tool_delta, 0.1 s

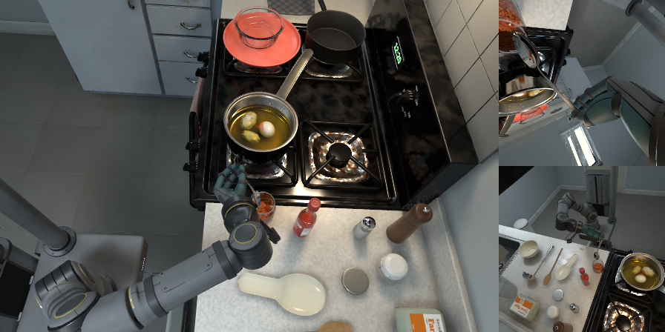R 14 684 380, 32 11 94, -82 54 21, 0, tips 13 34 104, 20 46 106, 5 45 105. Camera 1833, 5 87 49, 100 -5 0

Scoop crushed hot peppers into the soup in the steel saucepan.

R502480509504501521500t500507497i499494498m500498499
